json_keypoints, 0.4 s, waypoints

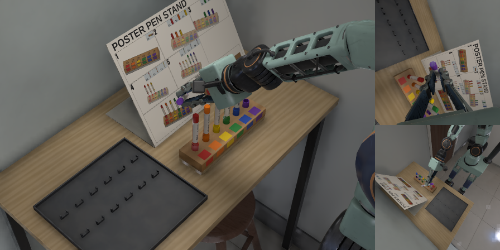R 539 -134 212, 71 0 -71, 70 -10 70, 14. Camera -75 555 1067, 46 -52 -72, -75 -67 0
{"arm": {"points": [454.1, -134.2, 297.1, 527.2, -132.5, 200.4, 550.9, -135.9, 224.2]}}

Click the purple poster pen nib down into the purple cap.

{"arm": {"points": [436.5, -241.5, 334.8, 516.8, -234.4, 245.4, 526.2, -249.2, 254.9]}}
